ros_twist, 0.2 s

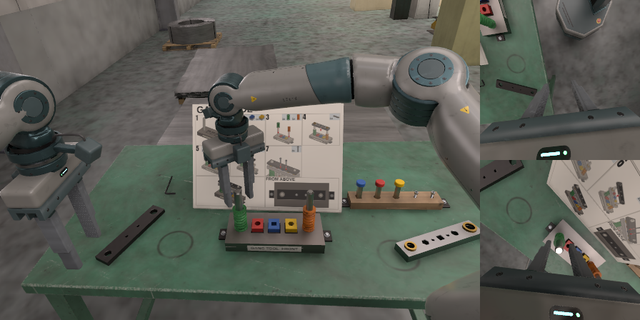R 638 74 991, 0 0 -100, 25 -97 0, 46. L 486 379 1087, 0 0 -100, -94 34 0, 57. Base. Camera 45 193 1485, 82 -18 -54, -26 -96 -7

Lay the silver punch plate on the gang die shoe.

right_twist: {linear: {x: -0.009, y: -0.016, z: 0.231}, angular: {x: 0.01, y: 0.00, z: -0.05}}
right_gripper: {position: 0.046}
left_twist: {linear: {x: 0.000, y: 0.000, z: 0.000}, angular: {x: 0.00, y: 0.00, z: 0.00}}
left_gripper: {position: 0.057}
cmd_vel: {linear: {x: 0.000, y: 0.000}, angular: {z: 0.00}}
